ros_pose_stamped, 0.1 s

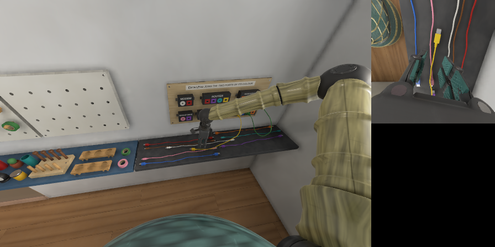R 661 -190 794, 1 2 -100, 97 -25 1, 39. Base. Camera 134 -12 1433, 76 -10 -65, -13 -99 0
pose: {position: {x: 0.6610, y: -0.1897, z: 0.7942}, orientation: {x: -0.791, y: -0.611, z: -0.012, w: 0.006}}
gripper: {position: 0.0385}
base: {forward: 0.0000, left: 0.0000, turn_left: 0.000}

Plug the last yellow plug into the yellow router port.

pose: {position: {x: 0.6706, y: -0.1645, z: 0.7737}, orientation: {x: -0.757, y: -0.653, z: -0.007, w: 0.002}}
